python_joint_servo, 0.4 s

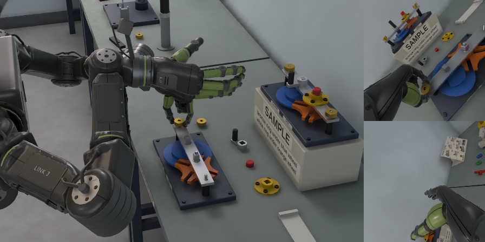R joints 102 61 -69 137 -147 93 -5, 489 -225 482, 90 44 4, 43 -88 -21, 96, tips 15 -12 123, 21 106 124, 4 106 125, -13 107 122, -28 104 102. L joints 42 39 -40 112 39 -83 32, 509 168 84, 0 0 -100, -97 26 0, 11, tips 7 -28 124, 24 -63 125, 7 -45 70, -10 -41 62, -22 -41 56. Torso joints 410. Base. Camera 143 -1241 1027, 22 81 -54, 96 -26 -1
right.servo_j([1.788, 1.060, -1.205, 2.385, -2.562, 1.624, -0.090])
right.gripper.move(0.096)
right.move_thumb(0.015, -0.012, 0.123)
right.move_index(0.021, 0.106, 0.124)
right.move_middle(0.004, 0.106, 0.125)
right.move_ring(-0.013, 0.107, 0.122)
right.move_little(-0.028, 0.104, 0.102)
left.servo_j([0.732, 0.674, -0.702, 1.949, 0.680, -1.444, 0.561])
left.gripper.move(0.011)
left.move_thumb(0.007, -0.028, 0.124)
left.move_index(0.024, -0.063, 0.125)
left.move_middle(0.007, -0.045, 0.070)
left.move_ring(-0.010, -0.041, 0.062)
left.move_little(-0.022, -0.041, 0.056)
torso.move(0.410)
base.move(0.000, 0.000, 0.000)

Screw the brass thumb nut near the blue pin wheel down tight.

right.servo_j([1.787, 1.058, -1.205, 2.383, -2.564, 1.623, -0.091])
left.servo_j([0.732, 0.673, -0.702, 1.945, 0.680, -1.441, 0.559])
left.gripper.move(0.003)
left.move_thumb(-0.002, -0.033, 0.125)
left.move_index(0.032, -0.060, 0.125)
left.move_ring(-0.010, -0.041, 0.061)
left.move_little(-0.021, -0.041, 0.056)
